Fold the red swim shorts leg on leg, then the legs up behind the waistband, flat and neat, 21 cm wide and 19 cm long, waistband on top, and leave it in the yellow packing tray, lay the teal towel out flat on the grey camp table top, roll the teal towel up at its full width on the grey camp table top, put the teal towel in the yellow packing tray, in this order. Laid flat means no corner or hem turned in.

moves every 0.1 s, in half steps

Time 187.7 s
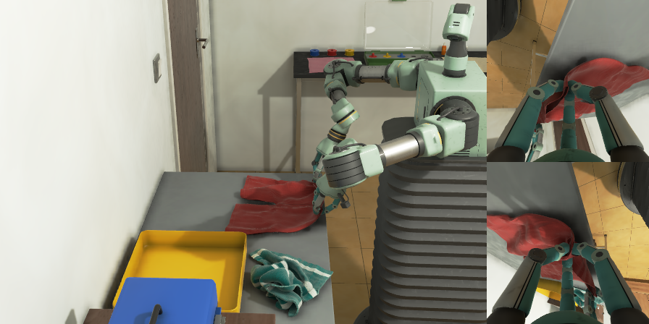C526 R558757731463592486555510417003t500495646i505507646m487506646e583688807 L554757680467592521440496420000t500506647i507492648m493500647e560681602

R553532496500500492500e501520496 L551530497498500492500
R546528496498500492500e490494486 L547528498498500494500
R538522496e476466480 L536522496500500494500e501512504
R528514497499500496500e471452477 L528516497e498500507
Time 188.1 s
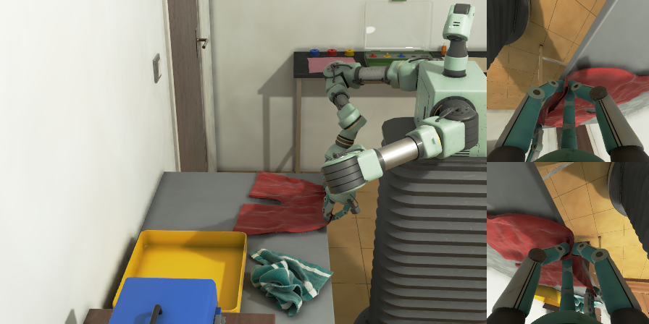C526 R566763730467593485556507417003t500495647i505507646m487506646e581689806 L562763679470593520440498420000t500506647i507492648m493500647e560685604

R516506500e479464483 Le500496506
L510502497
L504498499
hold
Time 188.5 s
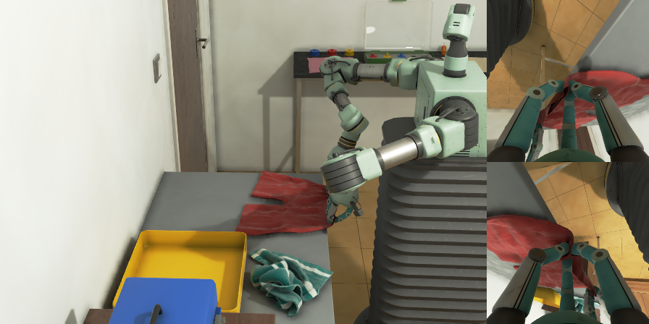C526 R568764730468593485556506417003t500495647i505507646m487506646e579684803 L564764679471594520440499420000t500506647i507492648m493499647e560685604

hold
hold
R494490502m534482472 L494490502
R482480503501500502500 L486480504499500502500
R466466505501500504500 L472464505499500504500
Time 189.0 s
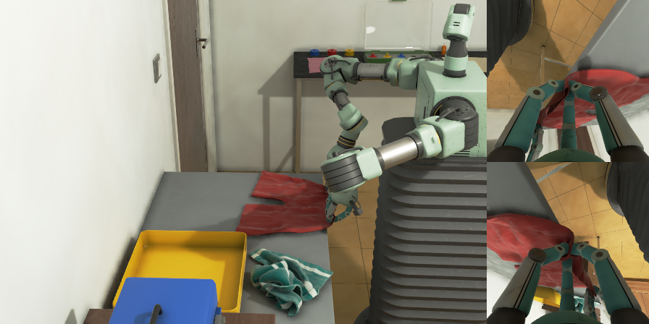C526 R567763730468593485556506417002t500495647i505507646m488506645e579683804 L563763679471594520440499420000t500506647i507492648m493500647e560684604

R454456506502500506500 L465452508500500506500
R442446509502502508500 L453442509500500508500
R436440509500500508500e502448508 L449438510500500508500e498448499
R434438510500500508500 L444434509500500508500e497444497
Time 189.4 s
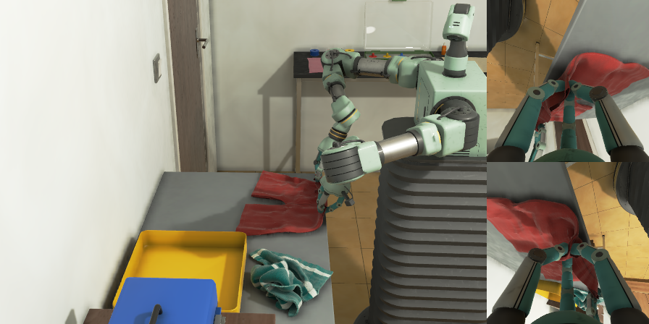C526 R557754731464592486555509417002t500495647i505507646m488506645e579676805 L555754680467592520440496420000t500506647i507492648m493500647e559677604

R434438510500500508500 L442432509500500508500e501444498
R434438510502502508500 L442432509501500510500e501448498
R434438510503500510500 L442434509501500510500
R434438508500500508500 L442434509503500510500
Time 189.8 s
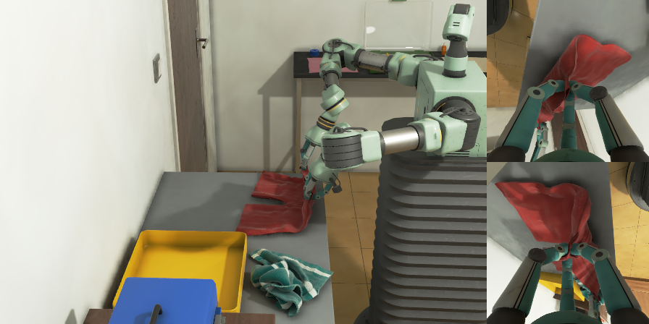C526 R545744733459590487554512417002t500495647i505507646m488506645e580667806 L544743682462590520441493420000t500506647i507492648m493500647e559667604

R436438507500500508500 L442434507502500508500
R436438507500500508500 L441434506500500508500
R438440509503500510500 L441434506500500508500
R438440507503500510500e497466488 L439434506500500508500
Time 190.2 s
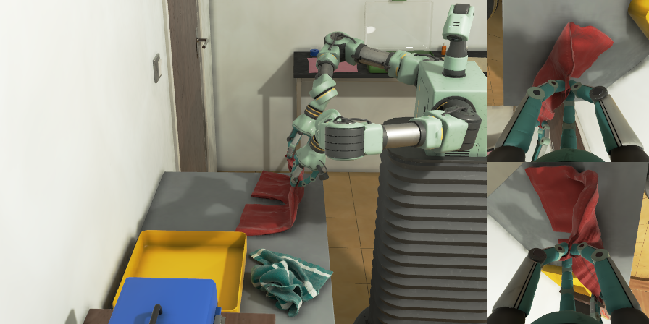C526 R533733735455588487554515417002t500495647i505507646m488505645e581661806 L533731683458588521441491420000t500506647i507492648m493500647e560660603

R438440507500500508500e496468486 L439434506500500508500
R437438505500500506500i469478469e496468486 L439432506500500508500
R439438506500500506500 L439430506
R441438506 L439430506502500506500e503464512
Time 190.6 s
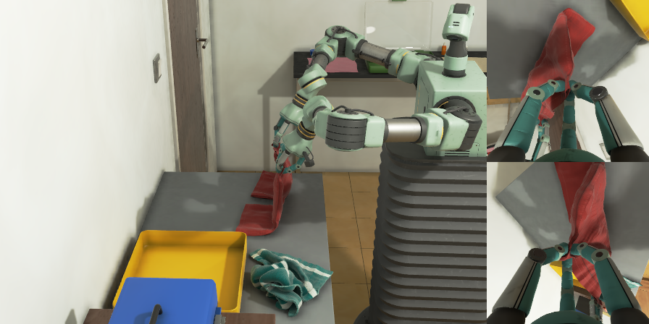C526 R522723736452587487553518417002t500495647i505507646m488505645e581655805 L522720685454587521441488420000t500506647i507492648m493500647e561654604

R441438506502502506500 L439430504502500506500
R443438505502502506500 L439430504502500506500
R443438505 L437432505502500506500
R443440505500500506500 L437432505500500506500
